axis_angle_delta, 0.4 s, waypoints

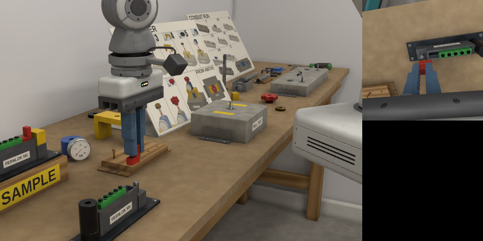R 73 605 114, 1 -1 -100, -53 85 -1, 9. Camera -588 860 362, 85 -44 -28, -46 -89 0

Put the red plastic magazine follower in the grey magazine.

position: -0.8 1.0 -2.1; rotation: 0.00 -0.01 1.00 3.4; gripper: 0.0
